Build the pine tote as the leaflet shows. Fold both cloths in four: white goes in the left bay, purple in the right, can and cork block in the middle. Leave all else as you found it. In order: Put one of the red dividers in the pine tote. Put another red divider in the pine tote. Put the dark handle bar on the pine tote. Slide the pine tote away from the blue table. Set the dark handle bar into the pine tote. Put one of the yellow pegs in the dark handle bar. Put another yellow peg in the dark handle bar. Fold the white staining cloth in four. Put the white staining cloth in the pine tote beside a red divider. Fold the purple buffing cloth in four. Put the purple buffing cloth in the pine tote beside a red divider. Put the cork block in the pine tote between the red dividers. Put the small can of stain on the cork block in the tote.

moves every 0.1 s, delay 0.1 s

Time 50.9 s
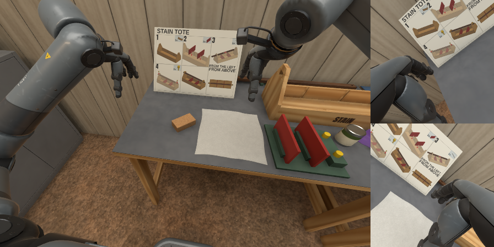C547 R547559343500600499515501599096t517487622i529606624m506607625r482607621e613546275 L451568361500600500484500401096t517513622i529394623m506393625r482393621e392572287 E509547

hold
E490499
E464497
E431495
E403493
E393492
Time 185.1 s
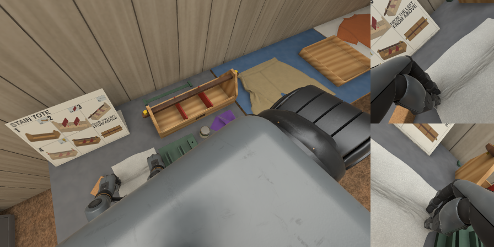C565 R461699286502600502459499591003t517540625i525567625m506553625r487540567e555618260 L417700264497600500538501408000t517462623i524449625m506453623r487459563e408595174 E464564

Rt502517494i499490498m500491496r500500498 Li498523489r500500497
Rt504530485i499484495m500483491r500500497 Lr500500497
Rt506538477i498481493m500478487r500500497 L500500500
Rt505535479r500500497 Lr500499498
Rt505527483m500487492r500500497
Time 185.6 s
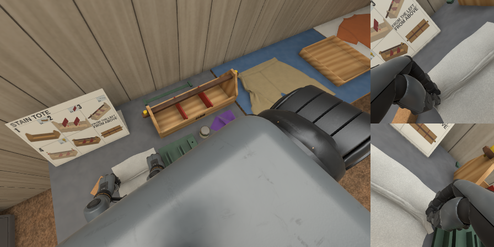C565 R461699286502600502459499591000t518553620i525560624m506542620r487540564e555618260 L417700264497600500538501408000t517462623i524449625m506453623r487459559e408595174 E464564

R500500500t505525484m500493496r500500497 Lr500499499
Rr500500497 Lr500499499
Rt505524484m500494496r500500497 Lr500499499
Rt505524485
R500500499t502510493i499492497m500504500r500500501
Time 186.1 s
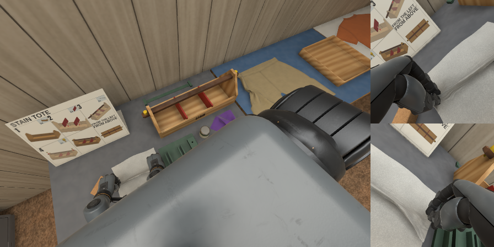C565 R461699286502600502459499591000t517554620i525560624m506541619r487540559e555618260 L417700264497600500538501408000t517462623i524449625m506453623r486458557e408595174 E464564

R501501498t500482503i501508501m500520505r500500505
R501501498500499500500t498461504i502518501m500537506r500500507
R501501499t498463504i502519501
R501501499t499474501m500521501r500500503
R501501498i500504500m500507500
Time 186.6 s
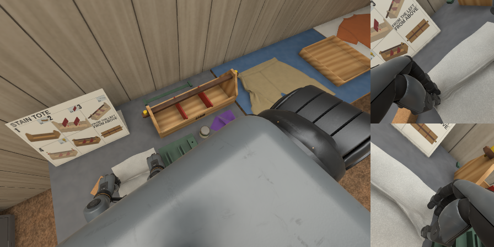C565 R462699285502600502459499591045t517517624i527580625m506578625r487540566e555618260 L417700264497600500538501408000t517462623i524449625m506453623r486457557e408595174 E464564

R501501498
R501501498501499500500
R501501498
R501501499
R501501499
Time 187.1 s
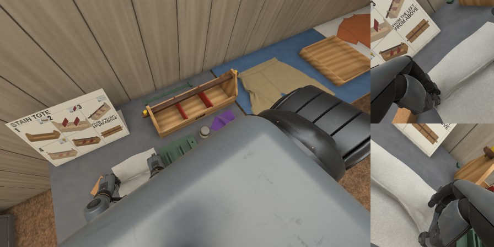C565 R462700284502600503458498591051t517513623i527580625m506580625r487540567e556618260 L417700264497600500538501408000t517462623i524449625m506453623r486457557e408595174 E464564

R501501499
R501501498
R500501498500499501500
R500501499
hold
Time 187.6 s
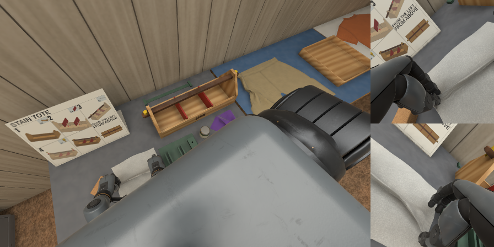C565 R462700284501600503457498590051t517513623i527580625m506580625r487540567e556618260 L417700264497600500538501408000t517462623i524449625m506453623r486457557e408595174 E464564

hold
R500508500
R500515500
R500516500
R500513500
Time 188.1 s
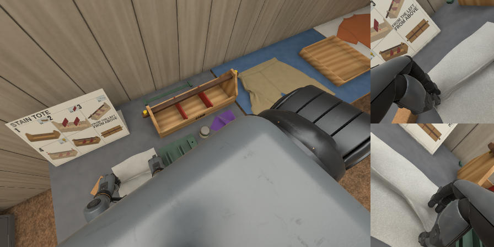C565 R462705283501600503457498590051t517513623i527580625m506580625r487540567e554619261 L417700264497600500538501408000t517462623i524449625m506453623r486457557e408595174 E464564

R500507500
hold
Rt501501501
hold
Rt502498501i500502500m500503500
R502504500t502492501i501508500m500509500
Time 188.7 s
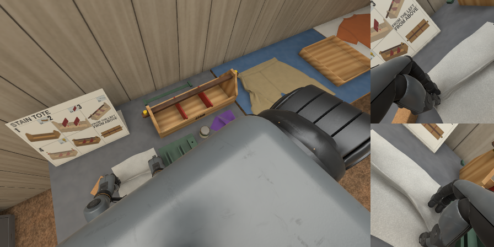C565 R462706284501600502457498590051t515513624i527581625m506580625r487540567e553619261 L417700264497600500538501408000t517462623i524449625m506453623r486457557e408595174 E464564

Rt503484500i501513500m500513500
R502504500t503476499i502516500m500516500
Rt503472495i501515500m500517500
Rt502476492i501510499m500515499
Ri501507498m500513499
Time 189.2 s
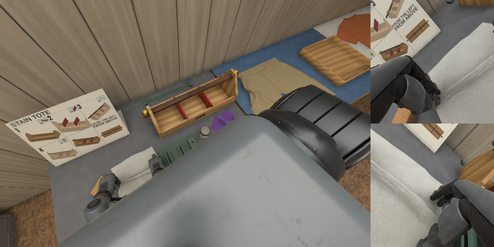C565 R462706284501600503457498590096t519482620i529603624m506603625r487540567e553619261 L417700264497600500538501408000t517462623i524449625m506453623r486457557e408595174 E464564

Rt499502500i500503499m500509499
Rt498508504
Rt498510504
R500501500t499505502
Rt499505502m500499501
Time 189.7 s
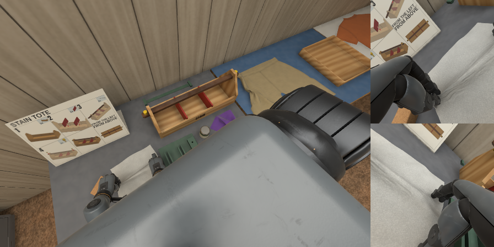C565 R462707283501600503457498590096t517484621i529606623m506612624r487540567e553619261 L417700264497600500538501408000t517462623i524449625m506453623r486457557e408595174 E464564

Rm500498501
Rt500505502m500497501
Rm500496500
Rt500505502
R501502501m500496501
Rt501505502m500497501
Rt501505502
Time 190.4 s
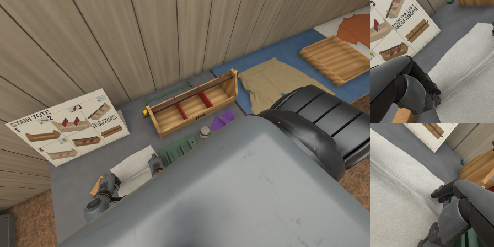C565 R462707284501600503457498590096t517486622i529606623m506608625r487540567e553619261 L417700264497600500538501408000t517462623i524449625m506453623r486457557e408595174 E464564

Rt501505502
R500502502m500497500
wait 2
R501503501
Rm500499501
hold
R500503501
R500503502
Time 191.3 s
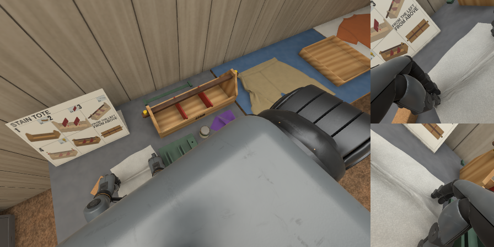C565 R461707284501600503457498590096t517487622i529606623m506606625r487540567e553619262 L417700264497600500538501408000t517462623i524449625m506453623r486457557e408595174 E464564

hold
Rm500501500
Rm500501500
hold
Rt502504501m500501500
R501502501t501505502i499493502m500498500
R500496502t500508502i499487502m500492500e502500503
R500489502t500513502i499485501m500488500e504499503
R498489503t500514501i499490500m500489500e503499501
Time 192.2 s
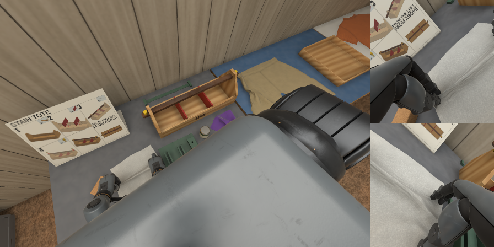C565 R462705285501600503457498590089t517493623i528596625m506601625r487540567e554619262 L417700264497600500538501408000t517462623i524449625m506453623r486457557e408595174 E464564

R498493503t500511500i499491500m500488500 L500500500
R497496503499500500500t500509500i499490500m500488500
R497497504t500510500i499490500m500488500
R496497505t500505500i500500499m500498500
R497497505499500501500t501521497i499492499m500491498r500500498
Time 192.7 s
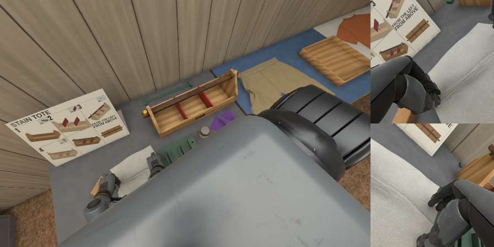C565 R460702287501600502457499590053t517511624i527580625m506582625r487540567e554619263 L417700264497600500538501408000t517462623i524449625m506453623r486457557e408595174 E464564

R497497505t500500499i500498500m500496500r500500501
R497497504t499499500i500499500m500499500r500500501
R497497504499500500500t499495501i500502500m500501501r500500501
R497498504
Rm500499500
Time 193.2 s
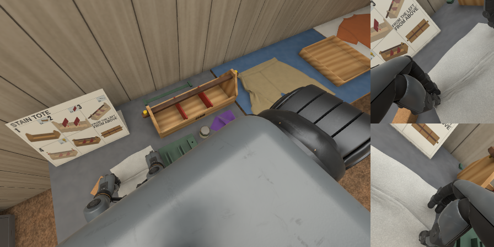C565 R458700289500600500457500590047t517515624i526578625m506579625r487540567e553619263 L417700264497600500538501408000t517462623i524449625m506453623r486457557e408595174 E464564

hold
hold
hold
hold
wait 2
R502508499501500499500
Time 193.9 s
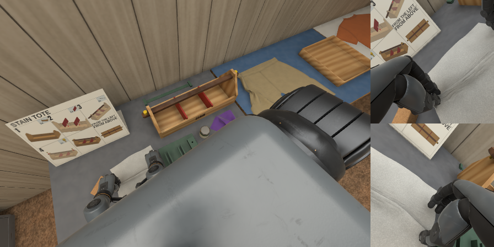C565 R458700289500600500457500590046t517516624i526578625m506578625r487540567e553619263 L417700264497600500538501408000t517462623i524449625m506453623r486457557e408595174 E464564

R504516498502500498500
R503517498
R501513499
R499507500
hold
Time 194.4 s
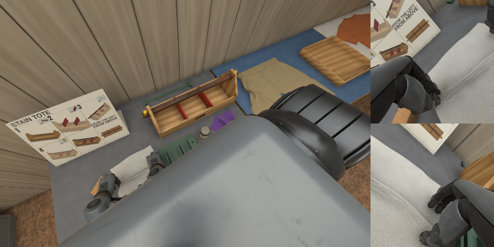C565 R459706289502600502457499590046t515515624i526578625m506578625r487540567e550619264 L416700264497600500538501408000t517462623i524449625m506453623r486457557e408595174 E464564

Rt502500500
Rt503500500
R502505500t502503500i500497500m500497500
R502505499t502505500i500495500m500495500
R503505498m500495500
R503505497t502505500i500495500m500495500
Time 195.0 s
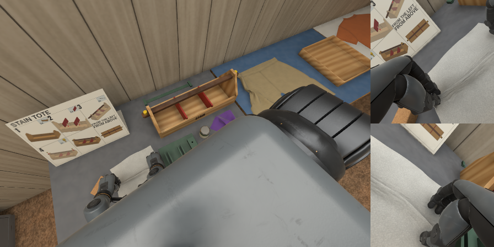C565 R459706289502600502457499590043t515516623i526576625m506574624r487540567e550619264 L416700264497600500538501408000t517462623i524449625m506453623r486457557e408595174 E464564

R503505497t502505500i500495500m500495500
R503505497m500495500
R503505497t502504500i500495500m500495500
R503505496t502504500i500495500m500495500
R503505496t502504500i500495500m500495500
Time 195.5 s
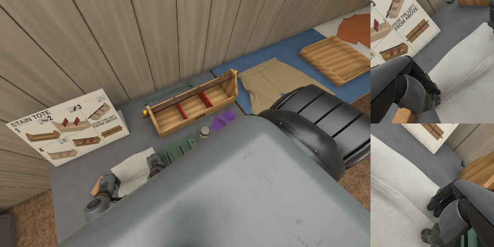C565 R459706287502600502457499590032t515521623i526571625m506567625r487540567e551619263 L416700264497600500538501408000t517462623i524449625m506453623r486457557e408595174 E464564

R503505496t501504500i500495500m500495500
R503505496i499495500m500495500
R504505496t501503501i499494500m500495500
R504505496t501503501i499494500m500495500
R504505496t501504501i499493500m500495500
